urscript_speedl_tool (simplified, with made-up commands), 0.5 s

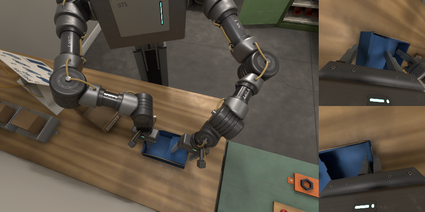R -127 814 238, -8 97 -23, -95 0 32, 9. L 37 779 184, -44 89 -12, -87 -39 30, 79. Base. Camera 843, -7 88 48, 100 8 0

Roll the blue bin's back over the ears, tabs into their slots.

right: speedl(in_tool([0.000, 0.000, 0.000, 0.00, 0.00, 0.00]), a=5)
right: rq_move(241)
left: speedl(in_tool([-0.006, -0.013, 0.021, 0.44, 0.00, 0.11]), a=5)
left: rq_move(125)
set_base([0.000, 0.000, 0.000])
